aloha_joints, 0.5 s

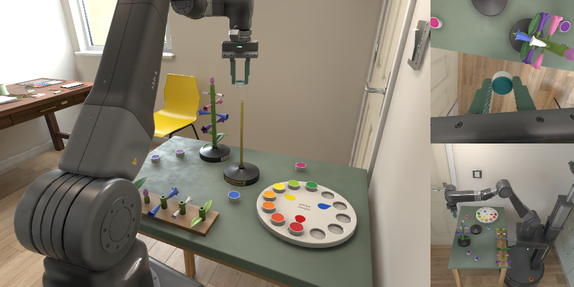R joints -13 48 42 0 89 -8, 709 81 1063, 0 0 -100, -35 94 0, 31. Torso joints 435. Base. Camera -90 -311 1258, 77 48 -43, 51 -86 -3
[-0.222, 0.842, 0.732, 0.004, 1.561, -0.138, 0.28, 0.435, 0.000, 0.000, 0.000]

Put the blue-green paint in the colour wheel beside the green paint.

[-0.053, 0.698, 0.986, -0.002, 1.452, -0.392, 0.25, 0.435, 0.000, 0.000, 0.000]
